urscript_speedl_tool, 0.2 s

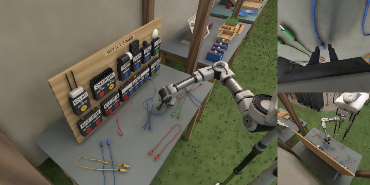R 209 923 864, 25 87 43, -87 0 50, 28. Base. Camera 946, -1 68 73, 100 1 0

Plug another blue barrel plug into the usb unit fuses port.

speedl(in_tool([0.008, -0.005, 0.023, 0.02, -0.01, -0.01]), a=5)
rq_move(255)
set_base([0.000, 0.000, 0.00])
